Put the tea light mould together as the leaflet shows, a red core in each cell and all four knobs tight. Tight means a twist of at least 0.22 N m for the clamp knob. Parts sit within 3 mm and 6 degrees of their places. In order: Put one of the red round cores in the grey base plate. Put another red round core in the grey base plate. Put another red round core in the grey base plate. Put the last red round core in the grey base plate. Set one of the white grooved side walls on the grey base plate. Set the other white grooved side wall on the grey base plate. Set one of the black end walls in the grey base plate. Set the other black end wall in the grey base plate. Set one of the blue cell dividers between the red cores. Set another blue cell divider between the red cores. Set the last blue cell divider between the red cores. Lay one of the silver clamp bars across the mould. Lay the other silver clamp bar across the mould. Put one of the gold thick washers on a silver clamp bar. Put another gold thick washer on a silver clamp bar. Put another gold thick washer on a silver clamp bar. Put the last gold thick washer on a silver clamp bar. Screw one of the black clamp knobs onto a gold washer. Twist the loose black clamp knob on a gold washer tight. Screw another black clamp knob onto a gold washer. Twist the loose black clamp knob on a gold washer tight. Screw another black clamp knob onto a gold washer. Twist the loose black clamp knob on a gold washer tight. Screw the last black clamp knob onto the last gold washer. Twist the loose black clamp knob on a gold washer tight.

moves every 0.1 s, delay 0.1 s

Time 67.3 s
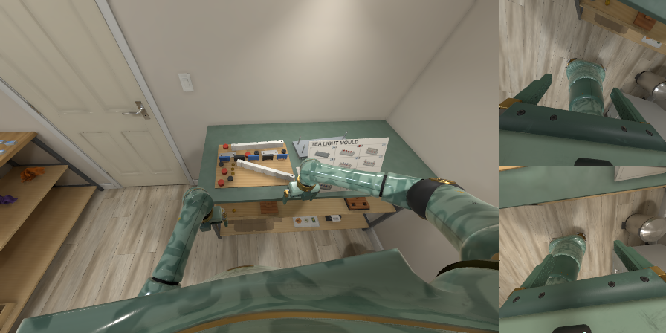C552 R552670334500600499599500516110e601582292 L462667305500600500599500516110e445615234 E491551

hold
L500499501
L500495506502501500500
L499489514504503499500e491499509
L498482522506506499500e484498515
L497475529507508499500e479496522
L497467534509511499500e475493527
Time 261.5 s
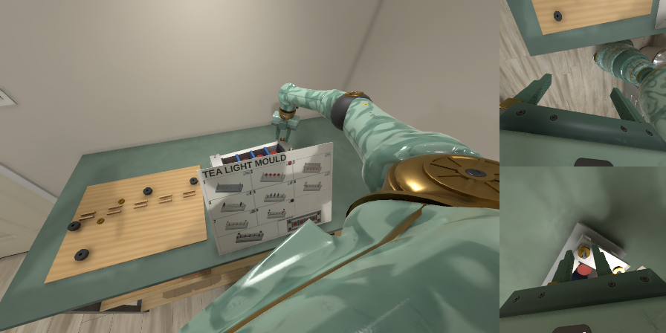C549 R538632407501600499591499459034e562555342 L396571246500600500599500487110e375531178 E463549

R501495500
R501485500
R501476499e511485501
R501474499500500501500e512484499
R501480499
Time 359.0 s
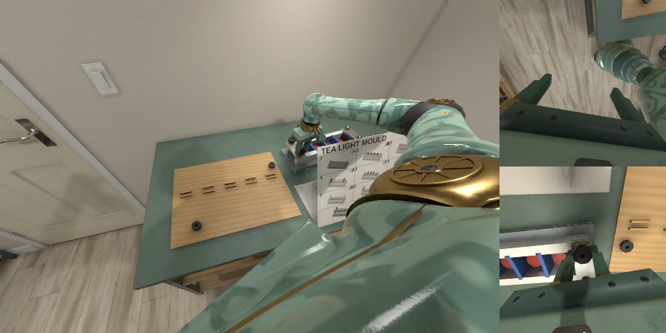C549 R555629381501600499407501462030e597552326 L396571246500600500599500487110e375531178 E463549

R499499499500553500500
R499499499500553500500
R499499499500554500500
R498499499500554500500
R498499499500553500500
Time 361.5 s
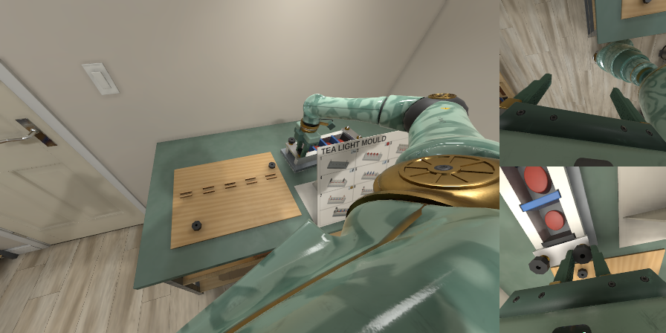C549 R555629381501600499519499402030e596550327 L396571246500600500599500487110e375531178 E463549

R500499501500512500500
hold
hold
R500499501500499500511
hold
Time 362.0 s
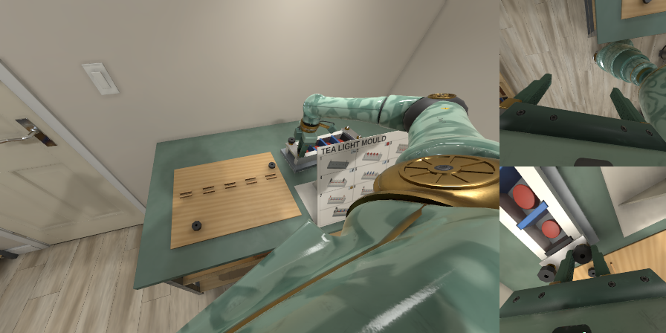C549 R555629381501600499500499400030e596550327 L396571246500600500599500487110e375531178 E463549

hold
R500499500500500500500
R500499499500497500500
R500499499500478500500
R501500500500458500500
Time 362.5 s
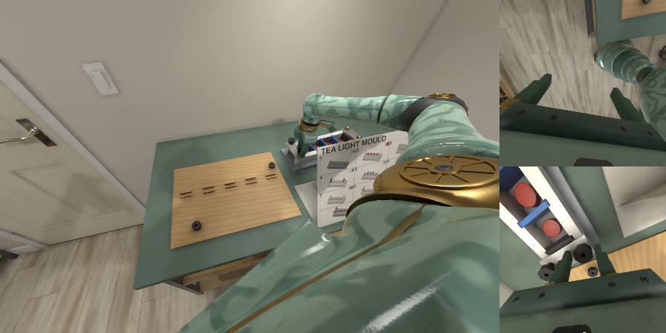C549 R555629381501600499506499400041e596550327 L396571246500600500599500487110e375531178 E463549

R501500500500448500500
R500500500500447500500
R500500499500447500500
R500499499500447500500
R500499500500447500500
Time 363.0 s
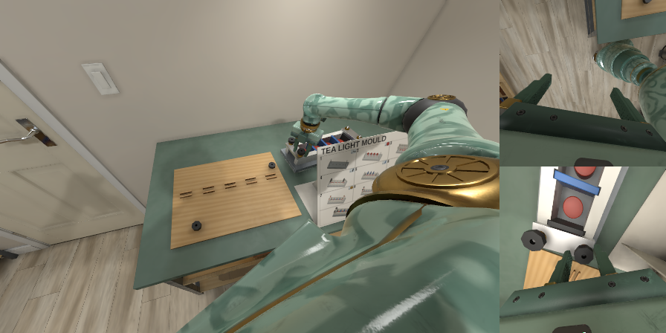C549 R555629381501600499584499446041e596550327 L396571246500600500599500487110e375531178 E463549

R500500500500447500500
R500500500500447500500
R500500499500446500500e499497502
R500500500500446500500
R500499500500447500500
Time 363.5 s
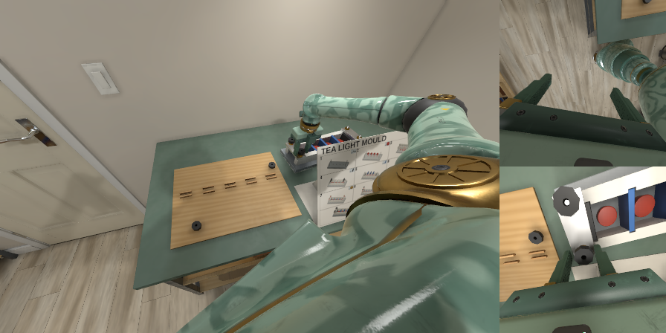C549 R555629381501600499591500540041e596550327 L396571246500600500599500487110e375531178 E463549

R501499499500447500500
R501499500500447500500
R501500500500447500500
R500500500500447500500
R500500500500447500500
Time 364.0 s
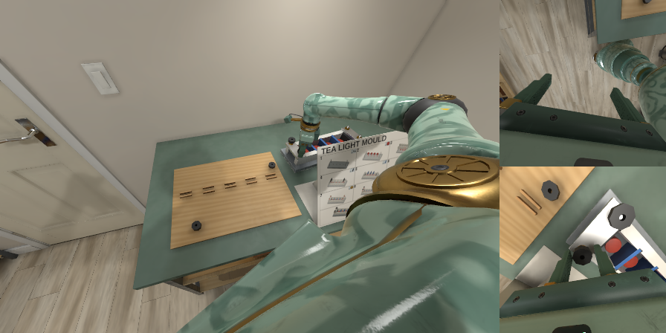C549 R555629381501600499518501598041e596550327 L396570246500600500599500487110e375531178 E463549

R500500499500447500500
R500499499500447500500
R500499500500447500500
R500500500500446501500
R500500500500447501500
